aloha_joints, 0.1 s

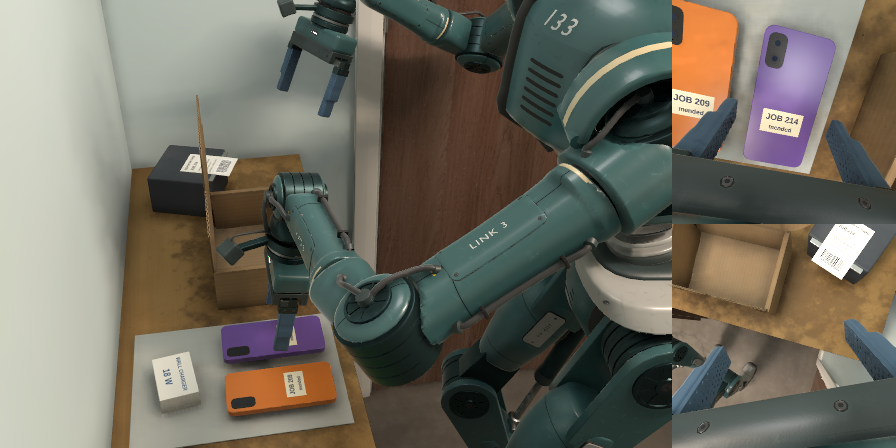R joints 16 47 -1 118 64 -98 -13, 437 -306 975, 33 28 -90, 65 -76 0, 110. L joints 59 24 -85 95 51 -84 85, 447 69 815, 17 4 -99, 22 -97 0, 86. Torso joints 432. Base. Camera 322 872 1571, 4 -81 -59, -100 -5 0
[1.028, 0.420, -1.488, 1.660, 0.894, -1.457, 1.486, 0.78, 0.277, 0.820, -0.009, 2.058, 1.119, -1.714, -0.231, 1.00, 0.432, 0.000, 0.000, 0.000]

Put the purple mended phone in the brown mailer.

[1.007, 0.403, -1.496, 1.593, 0.877, -1.413, 1.454, 0.78, 0.277, 0.820, -0.009, 2.058, 1.119, -1.714, -0.231, 1.00, 0.432, 0.000, 0.000, 0.000]
